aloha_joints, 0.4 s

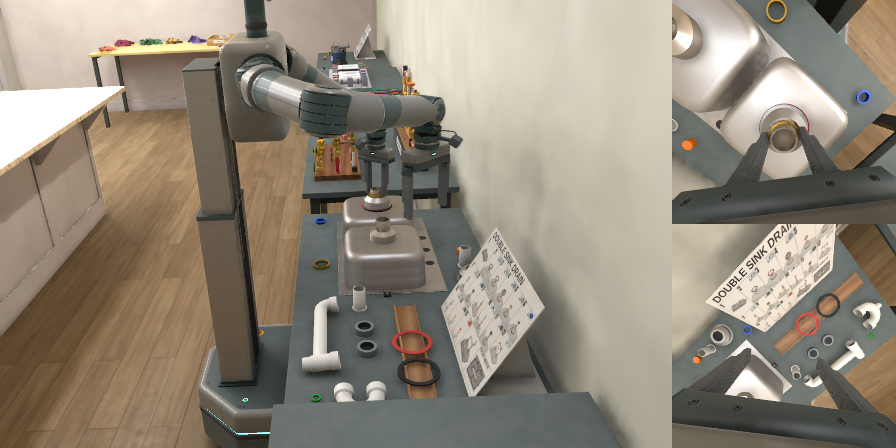R joints 99 69 -109 117 -92 79 -81, 503 -409 359, 0 0 -100, -78 -63 0, 119. L joints 46 41 -76 125 54 -95 130, 415 167 181, -1 0 -100, -78 63 0, 56. Torso joints 851. Base. Camera 275 -1852 984, -1 91 -42, 100 -1 -4
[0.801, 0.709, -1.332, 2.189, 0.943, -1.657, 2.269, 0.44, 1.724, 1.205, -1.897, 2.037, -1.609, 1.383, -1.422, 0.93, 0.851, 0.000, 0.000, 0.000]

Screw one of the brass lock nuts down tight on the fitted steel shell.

[0.894, 0.722, -1.450, 2.191, 0.969, -1.586, 1.736, 0.36, 1.725, 1.205, -1.896, 2.036, -1.607, 1.385, -1.422, 0.93, 0.850, 0.000, 0.000, 0.000]
